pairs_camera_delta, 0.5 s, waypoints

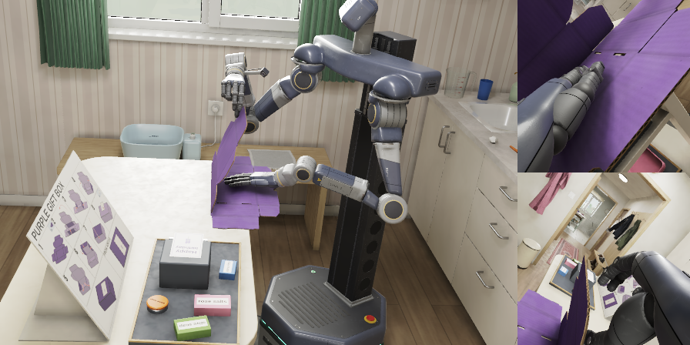R -71 -203 1941, -6 98 -20, 5 -19 -98, 59, tips 15 10 124, 24 84 125, 6 84 125, -10 40 66, -21 39 60. L -22 88 2039, -38 78 49, 85 50 -14, 30, tips 55 -104 74, 27 -143 97, 4 -154 102, -17 -145 98, -40 -123 85. Base. Camera 1747, 7 -90 -43

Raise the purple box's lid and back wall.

R: position x=+91 y=+62 z=+33 rotation rx=+7.2 ry=+2.5 rz=+0.7 grip=+1 thumb thumb_x=+2 thumb_y=+0 thumb_z=+0 index index_x=+0 index_y=+0 index_z=+0 middle middle_x=+0 middle_y=+1 middle_z=+0 ring ring_x=+0 ring_y=+1 ring_z=+0 little little_x=+0 little_y=+1 little_z=-1 | L: position x=+2 y=+7 z=+3 rotation rx=-0.6 ry=+1.0 rz=-1.9 grip=-15 thumb thumb_x=+0 thumb_y=+0 thumb_z=+0 index index_x=-1 index_y=+3 index_z=+3 middle middle_x=+0 middle_y=+7 middle_z=+8 ring ring_x=+0 ring_y=+2 ring_z=+2 little little_x=+0 little_y=+0 little_z=+0 | base forward=+0 left=+0 turn_left=+0.0
